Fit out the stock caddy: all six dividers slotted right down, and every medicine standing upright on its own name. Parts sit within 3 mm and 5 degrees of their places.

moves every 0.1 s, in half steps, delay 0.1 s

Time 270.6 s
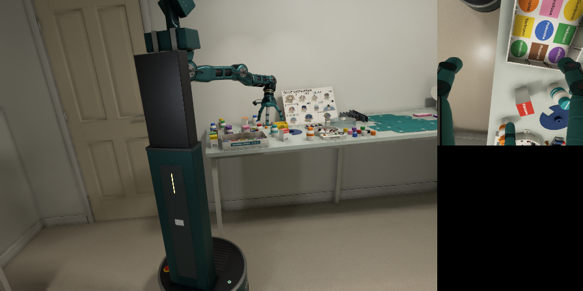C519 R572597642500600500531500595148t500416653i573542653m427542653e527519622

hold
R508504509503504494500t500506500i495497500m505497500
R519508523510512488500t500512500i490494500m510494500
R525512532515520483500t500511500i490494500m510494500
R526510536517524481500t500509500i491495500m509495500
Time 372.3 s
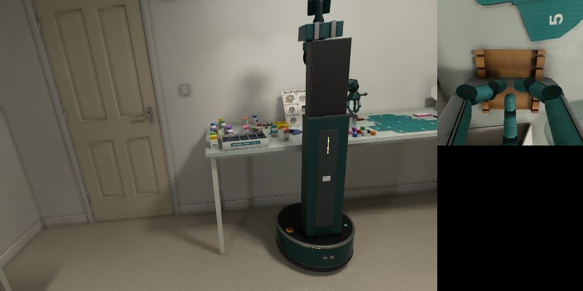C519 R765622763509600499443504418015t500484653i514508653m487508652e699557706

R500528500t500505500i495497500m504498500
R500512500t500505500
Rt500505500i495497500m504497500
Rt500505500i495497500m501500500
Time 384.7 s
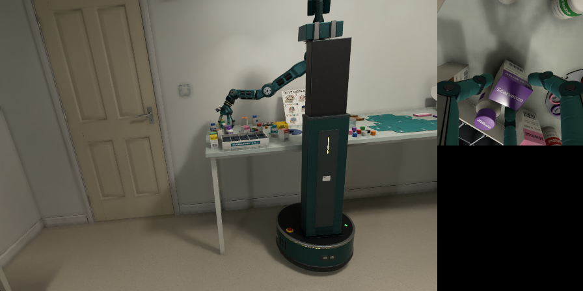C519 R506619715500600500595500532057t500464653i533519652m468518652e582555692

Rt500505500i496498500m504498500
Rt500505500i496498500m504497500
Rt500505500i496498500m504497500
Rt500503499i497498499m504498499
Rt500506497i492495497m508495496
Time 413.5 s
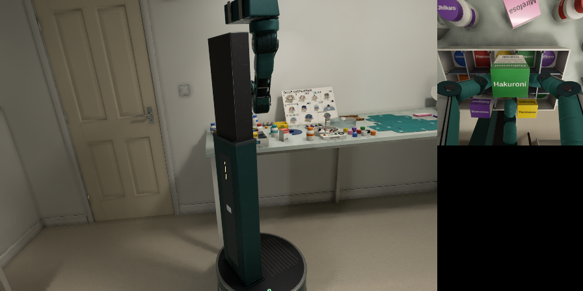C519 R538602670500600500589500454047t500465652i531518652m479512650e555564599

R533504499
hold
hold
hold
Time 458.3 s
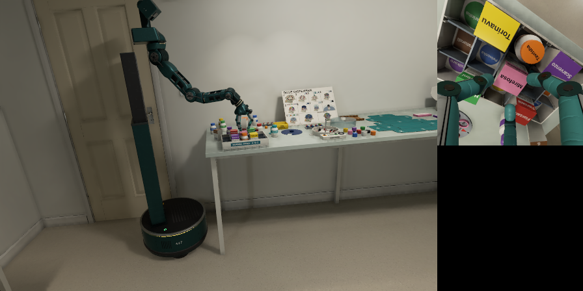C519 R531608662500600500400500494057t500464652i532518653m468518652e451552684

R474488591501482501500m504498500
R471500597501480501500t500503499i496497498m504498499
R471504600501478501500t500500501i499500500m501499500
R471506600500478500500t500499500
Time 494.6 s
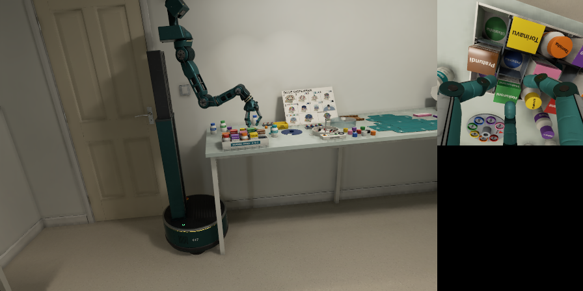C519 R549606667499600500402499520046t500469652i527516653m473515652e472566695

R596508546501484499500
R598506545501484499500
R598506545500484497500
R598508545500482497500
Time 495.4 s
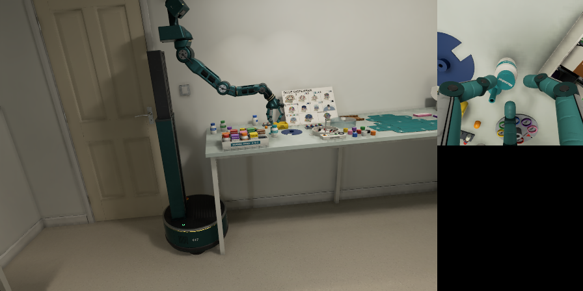C519 R588609685499600500400499497046t500469652i527516653m473515652e505546696

hold
hold
R499502499
R500512500
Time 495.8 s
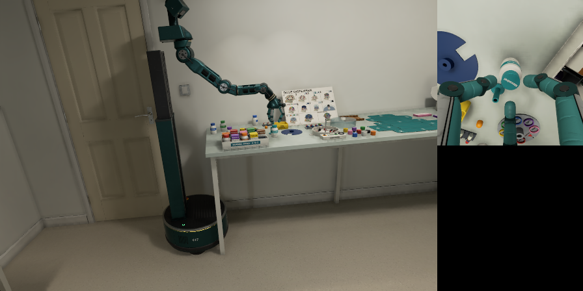C519 R589609686500600500400500497046t500469652i527516653m473515652e507544696

R499522499
R499526499
R500524500t500502501i497499500m502499500
R500518500t500504501i496497500m504498500
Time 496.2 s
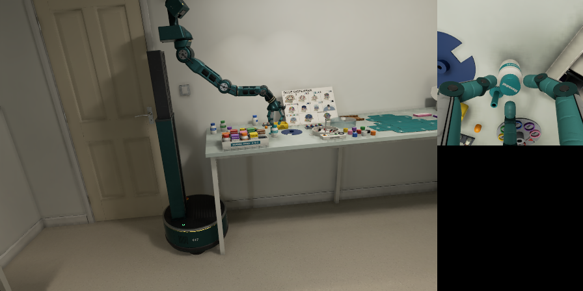C519 R588614686500600500400500497046t500469652i527516653m473515652e507543696

R500510500t500504500
Rt500506500i496497500m504498500
Rt500506500i496497500m504498500
R500500500t500505500i496497500m504498500
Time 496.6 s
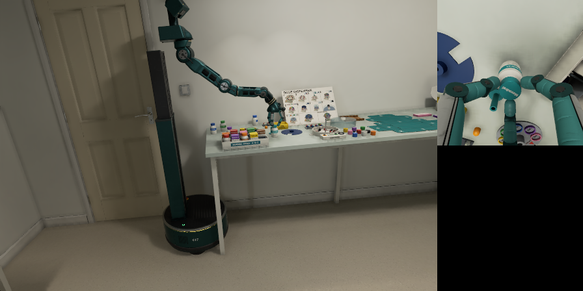C519 R589616686500600500400500497035t500475653i522513653m477513652e508542696

Rt500506500i495497500m504498500
Rt500501500i499499500m501500500
Rt500506497i493496496m507496497
R500498500t500511495i487492493m513493494
R496478498500498500500t500514493i483490491m517490491
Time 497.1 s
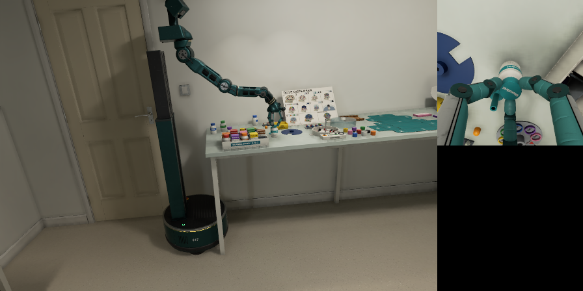C519 R588616686500600500400500497030t500478653i520512653m480512653e508542696

R490454496
R469434488500494500500t500513494
R445424483500488500500
R427430476500484500500
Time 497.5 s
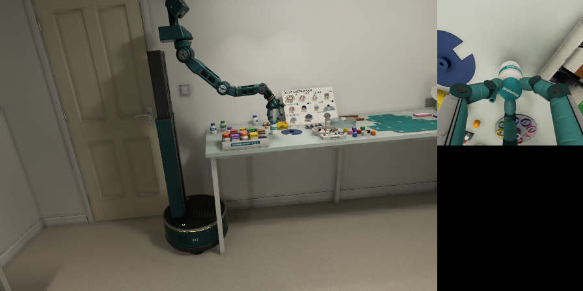C519 R586607684500600500400500495028t500479652i520511652m481511652e503547696

R416444470500482500500
R409456468501482501500
R406466468500480503500
R405472466500478503500
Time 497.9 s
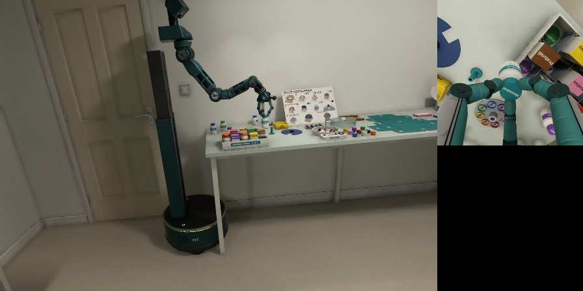C519 R568594678501600500402501482028t500479652i520511652m481511652e490557693

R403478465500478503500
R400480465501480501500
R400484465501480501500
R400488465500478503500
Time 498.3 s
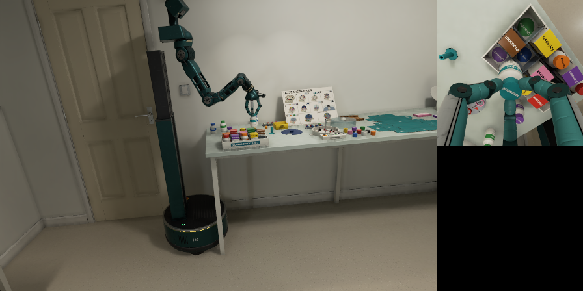C519 R548589671501600500406501467028t500479652i520511652m481511652e478563690

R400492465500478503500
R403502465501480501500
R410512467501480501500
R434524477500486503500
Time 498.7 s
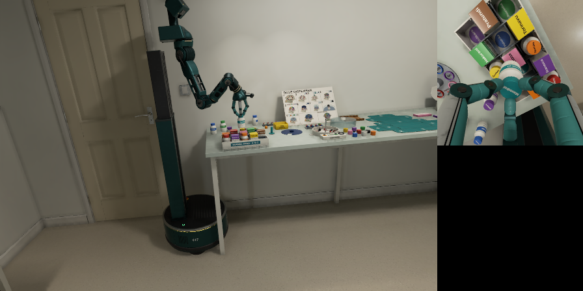C519 R527587663501600500412501453025t500480651i519511652m482510651e467566689

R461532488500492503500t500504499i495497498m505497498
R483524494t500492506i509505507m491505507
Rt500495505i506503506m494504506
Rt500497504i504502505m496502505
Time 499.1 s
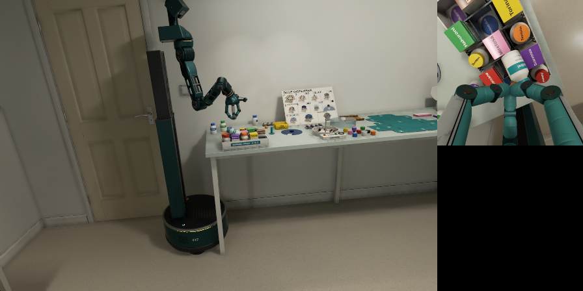C519 R517593659500600500416500447003t500489649i508505648m492505647e461568690

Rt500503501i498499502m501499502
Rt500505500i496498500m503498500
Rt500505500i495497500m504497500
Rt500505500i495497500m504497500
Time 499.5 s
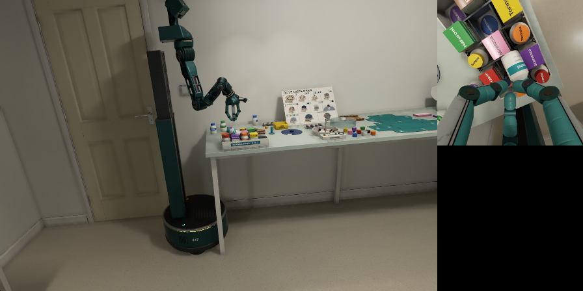C519 R517593659500600500415500447008t500488653i511506653m489506653e461568690

Rt500501500i500500499m499500500
R497500500503502494500t500491500i507504500m494504500
R493498498507506487500t500485500i512507500m489507500
R487496495512512478500t500482500i515509500m485508500
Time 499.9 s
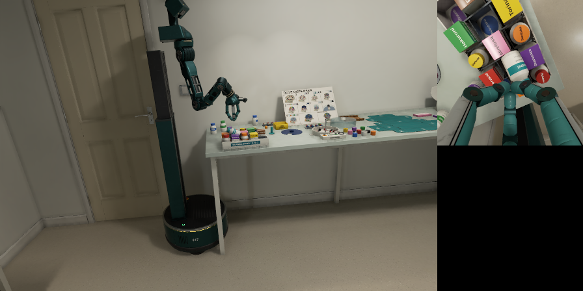C519 R517593659501600501415502447006t500489653i509505652m490506652e461568690

R483496494515514472500t500482500i516509500m484509500
R482496495515516469500t500487500i513508500m487507500
R483498497515516469500
R483498497514516468500
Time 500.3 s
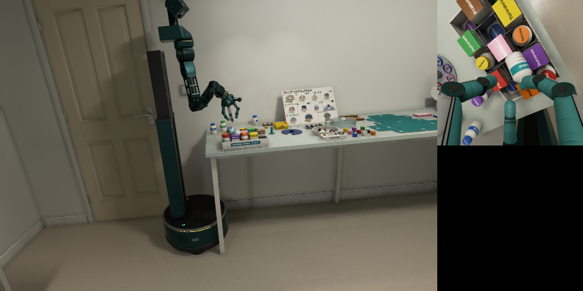C519 R514592658521597510413523457047t500467653i527516653m473516652e453570693

R483498497514516468500
R483498497512516466500
R485498495511516468500
R485498495508516468500
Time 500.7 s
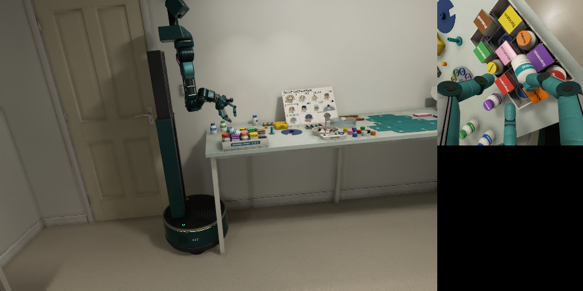C519 R511591658545588516417548471055t500465653i531518653m469518652e447571701

R483500497508514468500
R483502497509514466500
R484504498507516466500
R484506498505516465500
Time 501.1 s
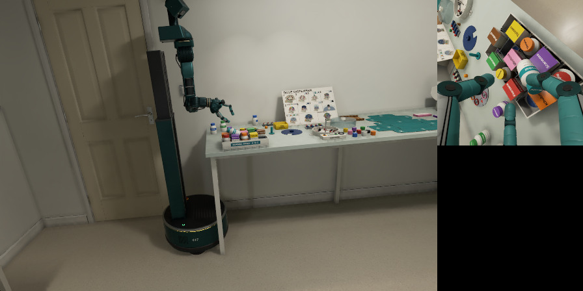C519 R508590657567572515430569484055t500464653i531518653m469518652e444571709

R484508498504516466500
R484514498504516466500
R484522498504516466500
R489530497502512473500
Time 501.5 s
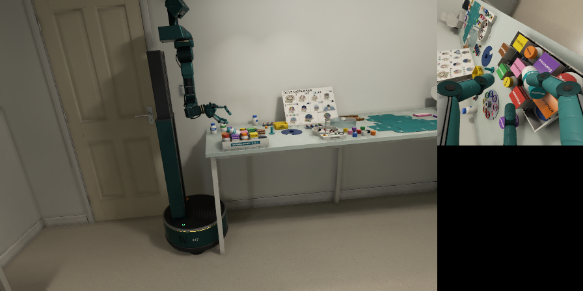C519 R505591656585552508449586495055t500464653i531518653m469518652e444571716

R493540498501508480500
R496532498500506489500
hold
hold
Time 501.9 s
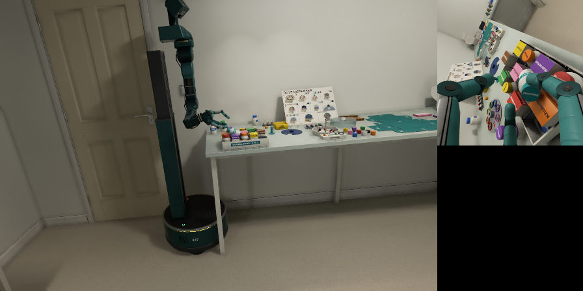C519 R503598655593537502463593499055t500464653i531518653m469518652e444571716

R506514503500496503500
R511530503500496506500
R514536500
R514534500
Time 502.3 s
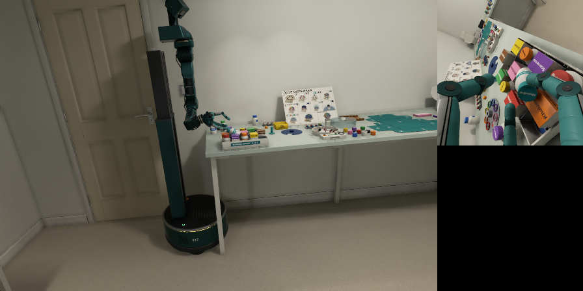C519 R505601656592538504462592499055t500464653i531518653m469518652e444571715

R511526500
R507516502
hold
hold
